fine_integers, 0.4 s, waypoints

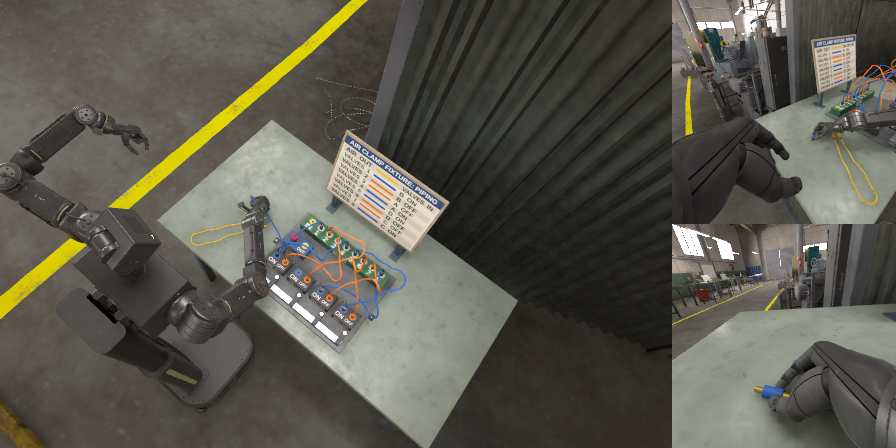R 595 115 1, 14 70 -70, 98 -19 0, 2, tips 13 27 104, 13 47 105, 5 36 60, -8 34 53, -18 33 49. L 373 420 316, -15 -56 -82, -97 25 0, 14, tips 13 -20 104, 13 -58 105, 5 -37 62, -8 -34 55, -18 -33 50. Base. Camera 36 -566 1652, 38 19 -90, 62 -78 10
59547,11471,126,-19419,-15958,-8199,234,1258,2693,10413,1349,4748,10478,549,3627,6028,-840,3421,5322,-1756,3258,4857,37322,42005,31617,15946,-20688,5036,1427,1284,-2049,10438,1313,-5817,10541,516,-3656,6185,-837,-3392,5524,-1771,-3334,4999,0,0,0

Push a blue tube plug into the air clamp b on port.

59532,11465,424,-19422,-15956,-8194,0,1357,4116,10013,1551,3636,10078,551,3634,5561,-840,3421,5122,-1716,3261,4549,37330,42005,31612,15952,-20689,5017,1421,1295,-1986,10461,1307,-5723,10554,534,-3616,6180,-840,-3388,5488,-1791,-3335,4972,-11,4,0
